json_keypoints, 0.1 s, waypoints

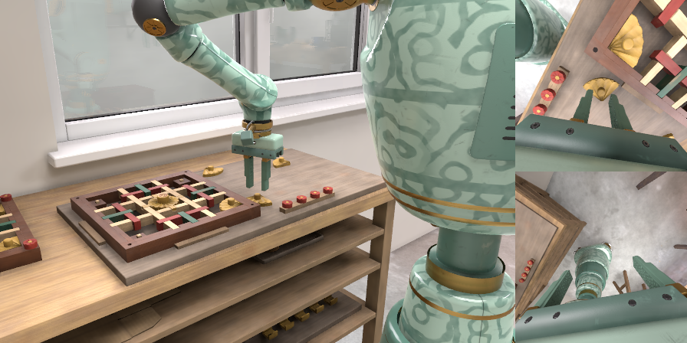R 346 -167 304, 0 0 -100, 0 -100 0, 110. L 280 374 67, 0 1 -100, 45 89 0, 30. Base. Camera -698 349 438, 94 2 -33, 2 -100 -1
{"right": {"points": [346.2, -166.3, 424.2, 346.1, -101.7, 303.9, 346.0, -231.7, 304.4]}, "left": {"points": [280.1, 373.3, 186.6, 291.0, 396.2, 66.6, 268.5, 351.7, 66.5]}, "base": [0.0, 0.0, 0.000]}

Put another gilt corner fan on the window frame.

{"right": {"points": [346.1, -166.6, 424.2, 346.1, -101.7, 304.2, 346.0, -231.7, 304.2]}, "left": {"points": [280.0, 373.4, 170.6, 291.0, 396.2, 50.6, 268.5, 351.7, 50.5]}, "base": [0.3, -0.1, -0.001]}
